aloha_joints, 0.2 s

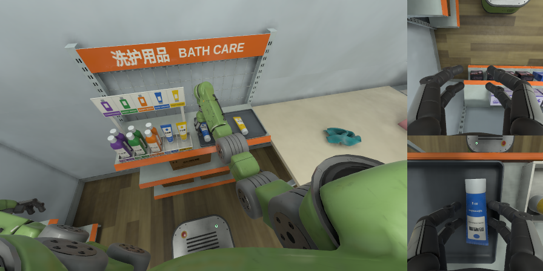R joints -7 29 41 33 123 145 37, 599 -133 27, -15 -1 -99, -3 100 0, 48, tips 18 -32 146, 18 32 146, -18 32 146, -18 -32 146. L joints 63 -8 86 34 59 -146 -4, 286 596 76, 0 0 -100, -100 0 0, 42, tips 19 29 146, 18 -29 147, -18 -29 146, -18 29 147. Torso joints 690. Base. Camera 106 -14 664, 58 -13 -80, -21 -98 0
[1.101, -0.131, 1.500, 0.585, 1.031, -2.552, -0.078, 0.34, 0.019, 0.029, 0.146, 0.018, -0.029, 0.147, -0.018, -0.029, 0.146, -0.018, 0.029, 0.147, -0.118, 0.514, 0.711, 0.574, 2.138, 2.537, 0.646, 0.38, 0.018, -0.032, 0.146, 0.018, 0.032, 0.146, -0.018, 0.032, 0.146, -0.018, -0.032, 0.146, 0.690, 0.000, 0.000, 0.000]

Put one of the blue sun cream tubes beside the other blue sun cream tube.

[1.101, -0.131, 1.500, 0.585, 1.031, -2.552, -0.079, 0.34, 0.019, 0.029, 0.146, 0.018, -0.030, 0.147, -0.018, -0.029, 0.146, -0.018, 0.029, 0.147, -0.119, 0.508, 0.694, 0.592, 2.152, 2.521, 0.660, 0.38, 0.018, -0.032, 0.146, 0.018, 0.032, 0.146, -0.018, 0.033, 0.146, -0.018, -0.032, 0.146, 0.690, 0.000, 0.000, 0.000]
